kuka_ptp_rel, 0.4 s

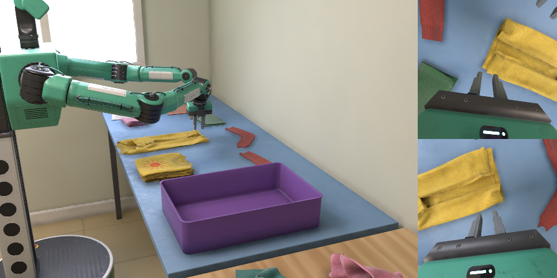R joints 74 13 -73 59 78 -83 -43, 738 -32 95, 1 22 -98, 100 -7 -1, 25. L joints 74 21 -73 58 77 -82 -37, 771 143 89, 6 -16 -98, -95 -31 -1, 25. Torso joints 637. Base. Camera 166 -1900 740, 30 89 -34, 95 -32 -2

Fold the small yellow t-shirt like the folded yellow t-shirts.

R: PTP_REL {A1 0.40, A2 -4.90, A3 -0.71, A4 -9.32, A5 -1.63, A6 3.24, A7 -9.44}
R: GRIP(28.9)
L: PTP_REL {A1 -0.15, A2 0.00, A3 -1.37, A4 -0.86, A5 1.65, A6 2.08, A7 -9.45}
L: GRIP(28.6)
